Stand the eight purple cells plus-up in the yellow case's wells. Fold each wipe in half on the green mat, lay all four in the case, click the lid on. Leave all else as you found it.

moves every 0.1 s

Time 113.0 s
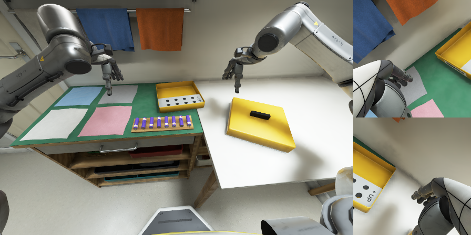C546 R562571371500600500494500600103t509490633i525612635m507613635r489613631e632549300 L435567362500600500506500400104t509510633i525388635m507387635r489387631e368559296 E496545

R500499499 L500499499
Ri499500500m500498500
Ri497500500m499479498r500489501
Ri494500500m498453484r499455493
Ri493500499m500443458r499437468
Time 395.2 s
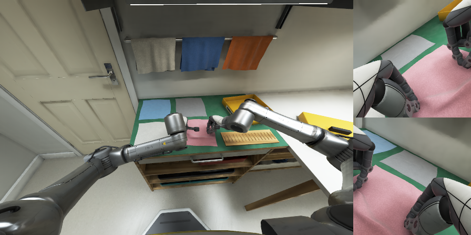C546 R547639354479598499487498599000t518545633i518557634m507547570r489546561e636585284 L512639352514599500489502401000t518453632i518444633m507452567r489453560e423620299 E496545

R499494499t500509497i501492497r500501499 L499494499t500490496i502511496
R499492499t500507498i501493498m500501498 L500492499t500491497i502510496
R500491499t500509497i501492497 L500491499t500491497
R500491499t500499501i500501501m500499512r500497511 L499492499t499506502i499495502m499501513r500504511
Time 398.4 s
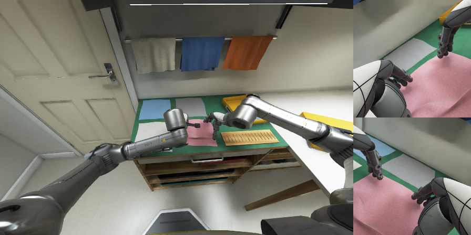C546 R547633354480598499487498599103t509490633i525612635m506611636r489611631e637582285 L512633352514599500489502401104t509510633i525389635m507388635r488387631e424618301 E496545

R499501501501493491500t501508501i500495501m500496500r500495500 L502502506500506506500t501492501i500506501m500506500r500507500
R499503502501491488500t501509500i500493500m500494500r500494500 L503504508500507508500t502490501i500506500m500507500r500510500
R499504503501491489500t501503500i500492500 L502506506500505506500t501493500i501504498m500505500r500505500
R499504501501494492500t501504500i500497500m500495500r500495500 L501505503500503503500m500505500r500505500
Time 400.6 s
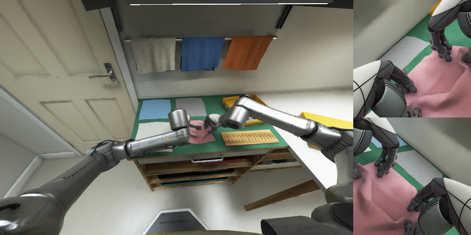C546 R547639355496600499474500596023t517540629i523575634m507585634r489589631e633582290 L513639355504600500480501402034t516468632i524422635m506412634r488413631e425615303 E496545

R500500498t496485503i501507501m500500501r500501500 Lt497511502i501494501m500501501r500499500
Rt495474504i501516502m500510501r500505500 Lt496519502i501487501m500495501r500494500
R499500499t496475503i501516501m500511501r500505500 Lt497518501i501488500m500494500r500493500
Ri501512500m500511501r500503500 Lt498512500m500494500
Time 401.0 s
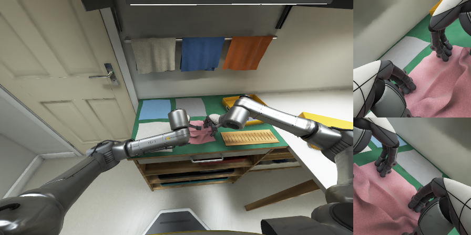C546 R547639355496600499474500596054t513517634i525588635m507587635r489591631e633583291 L513639355504600500480501402057t513485634i525411636m507412635r488409631e425615303 E496545

Rt498490500i500507500m500508501 Lt499507500m500494501
Rt499492500i500501500m500507501 Lt499506500m500495501
Rt499493500 Lm500494501
Ri500498500m500507501 Lt500501500
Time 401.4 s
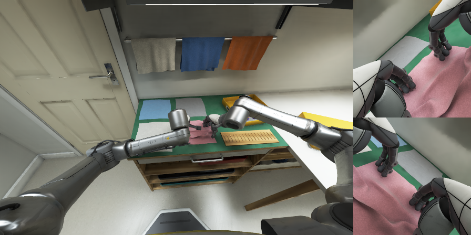C546 R547639355497600499474500596068t512508634i525593635m507591635r489592631e633583291 L513639355504600500480500402067t512492634i525408635m507410635r488408631e425616303 E496545

Rm500505501 Lm500497501
Rt501504500i500497500m500500501r500498500 Lt501496500i500502500m500500501r500502500
Rt501514500i500493500m500497501r500495500 Lt500493500i499504500m500501500r500505500
Rt502527497i499486499m500493500r500494500 Lt501481499i499511500m500505500r500507500
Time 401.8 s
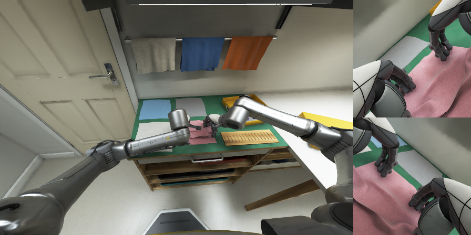C546 R547638355496600500474500596059t512513634i525587635m507590635r489589631e633583291 L513639355504600500480500402060t512488634i525412635m507410635r488411631e425615303 E496545

Rt503534494i499481498m500489499r500494500 Lt502473496i499516498m500509499r500506500
Rt502526494i499484497m500486498r500493500 Lt502473495i499515498m500511499r500506500
Rt497485502i501508501m500498501r500499500 Lt500487497m500512499r500507500
Rt495474504i501516502m500506501r500504500 Lt498500500m500510500r500509500
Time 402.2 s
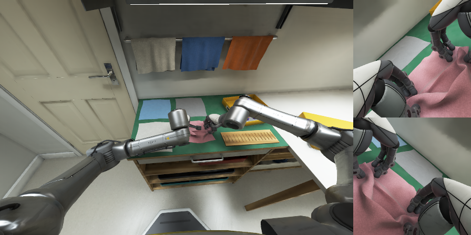C546 R547639355496600500474500596034t515529632i524579635m507582634r489584631e633583290 L513639355504600500480500402021t517462630i524428634m507421634r488420631e425615303 E496545

Rm499508502 Lt498507503i501500501r500510500
Rt498489501i500506501m499508502 Lt498508502i501499501
Rt499494500i500502500m499507501 Lt498506502r500505500
R499499500t499496501 L499499499m500503501r500503500
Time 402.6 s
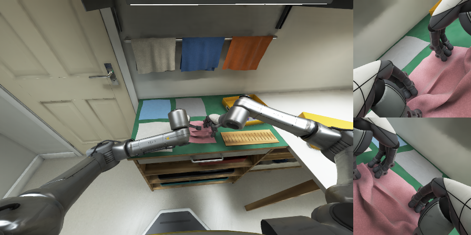C546 R547638355496600499474500596057t513514634i525587636m506586635r489588631e633583291 L513639355504600500480500402029t515470633i524428634m507424635r489429631e425615303 E496545

Rm500507501
Rt500499500m500506501 L499500499i500501500m500504500r500502500
R499500499t500501499m501505501 Lt500499500
Rt500502499
Rm501503501 Lr500501500
Rt500501500 Li500500501
Rt500499500i500501500m500504501r500501500 Lt500501500
R499501499 Lt499502500i500499500m499501500r500498500
R499503499t500502500i500498500m500501501r500498500 Lt500500501i500501500r500502500
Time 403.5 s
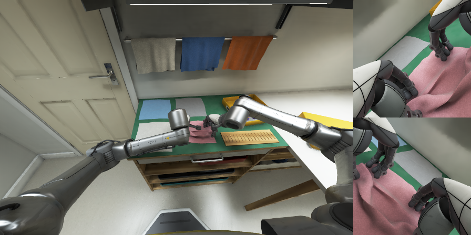C546 R547638355497600500474500597059t513513633i525588635m506589635r489588631e633583291 L513638355504600499480500402028t515471634i524428635m507426635r489432631e425615303 E496545

Rt501505500i500495500m500496500r500495500 Lt501496500i500504500m500505500r500505500
Rm500495500r500495500
Rt501505500i500495500r500495500 Lt501495500i500505500r500505500
Ri500495500r500495500 Li500505500m500501500r500505500
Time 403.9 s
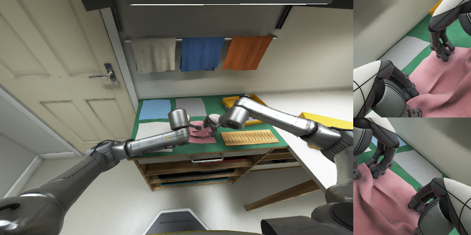C546 R547639355497600500474499596054t513515634i525583635m506588635r489583631e633583291 L513638355504600500480500402021t516467634i524432635m507427636r489437631e425615303 E496545

Ri500495500m500495500r500495500 Lt500497500i500505500r500505500
Ri500495500r500495500 Lt501496500i500505500r500506500
Rt501505500i500495500m500499500r500495500 Lt501496500i500505500r500506500
Ri500495500m500500501r500495500 Lt501496500i500505500r500506500
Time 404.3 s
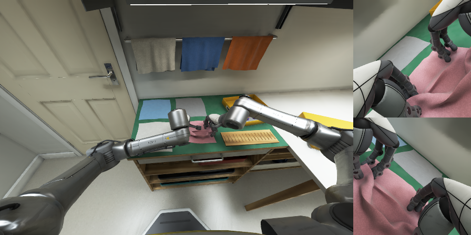C546 R547639355497600500474499596050t513516634i525577635m506588635r489576631e633583291 L513638355504600500480500402014t516463634i525439636m507427636r489444632e425615303 E496545

Rt501505500i500495500r500495500 Lt501496500i500505500
Rt501505500i500495500r500495500 Lt501496500i500505500
Rt501505500i500494500r500495500 Lt501496500i500506499
Ri500494500r500495500 Lt501496500i500506499
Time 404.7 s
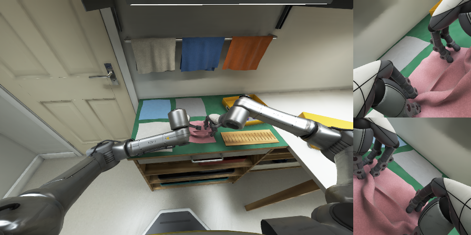C546 R547638355497600500474499596045t513518634i525571636m506588635r489570631e633583291 L513638355504600500480500402007t517459634i525445636m507427636r489448632e425615303 E496545

Rt501505500i500494500r500495500 Lt501495500
Rt501505500i500493499r500495500 Lt501494500
Rt501505500i500497499m500501500r500494500 Lt501496499i499503499r500498500
Rt501505500r500494500 Lt502485494i497510496m499505498r500496500
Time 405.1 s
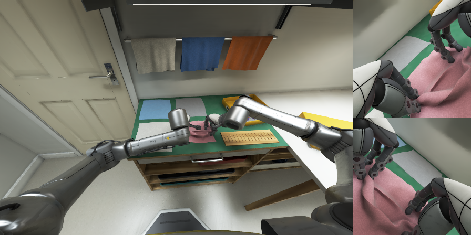C546 R547638355496600500474499596038t514523634i525567636m506588635r489563632e633583291 L513638355504600499480500402005t517458635i526444636m507427636r489448632e425615303 E496545

Rt501505500r500494500 Lt503473488i495517493m499509497
Rt501505500r500494500 Lt505464482i494522489m499511496
Rt501506500r500494500 Lt504465483i494523489
Rt501507500r500494500 Lt504466483
